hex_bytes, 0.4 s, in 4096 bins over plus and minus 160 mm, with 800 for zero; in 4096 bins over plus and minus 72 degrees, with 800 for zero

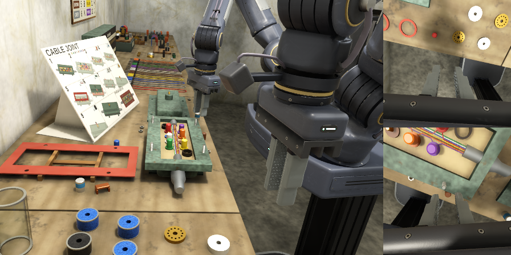R 57 321 930, 0 100 0, -56 0 83, 26. L 133 211 336, 1 100 0, -24 0 97, 23. Base. Camera 427, 4 38 92, 100 -9 0

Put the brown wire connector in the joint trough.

6EE80E91D7F77FD957C48800800800800800800CB0800800800
